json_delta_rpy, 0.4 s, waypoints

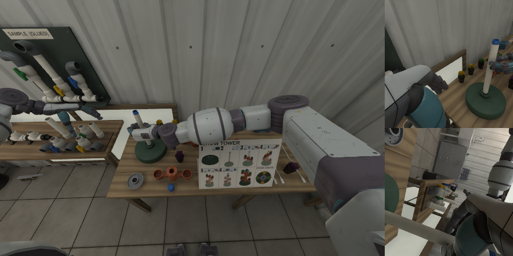R 617 261 259, 87 36 -33, -39 92 0, 19, tips 21 38 153, 29 77 154, 6 78 154. L 613 539 282, -21 -37 -90, -87 50 0, 119, tips 22 14 152, 30 -130 154, 6 -130 154. Base. Camera 133 -4 785, 66 -2 -75, -4 -100 0

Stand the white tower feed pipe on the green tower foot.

{"right": {"position": {"x": 0.1, "y": 4.0, "z": -2.0}, "rotation": {"roll": 0.1, "pitch": -0.1, "yaw": -17.6}, "grip": 0.04, "thumb": {"thumb_x": 2.3, "thumb_y": 25.8, "thumb_z": -8.9}, "index": {"index_x": 1.0, "index_y": -15.0, "index_z": -5.0}, "middle": {"middle_x": 0.5, "middle_y": -9.2, "middle_z": -3.7}}, "left": {"position": {"x": 0.1, "y": -0.3, "z": 0.1}}, "base": {"forward": 0.4, "left": 0.4, "turn_left": 0.0}}
